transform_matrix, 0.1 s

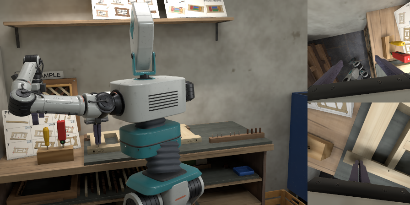R 465 62 79, 0 0 -100, -18 -98 0, 5. L 330 419 306, 0 0 -100, 88 -47 0, 128. Base. Camera -1072 835 620, 78 -60 -19, -62 -79 -4
right matrix: 0.983 -0.183 -0.004 0.465 -0.183 -0.983 -0.002 0.062 -0.003 0.002 -1.000 0.079; gripper: 0.005
left matrix: 0.473 0.881 0.003 0.330 0.881 -0.473 -0.002 0.419 0.000 0.004 -1.000 0.306; gripper: 0.128
base: 0.000 0.000 0.000

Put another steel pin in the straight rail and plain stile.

right matrix: 0.983 -0.182 -0.004 0.465 -0.182 -0.983 -0.003 0.062 -0.003 0.003 -1.000 0.074; gripper: 0.000
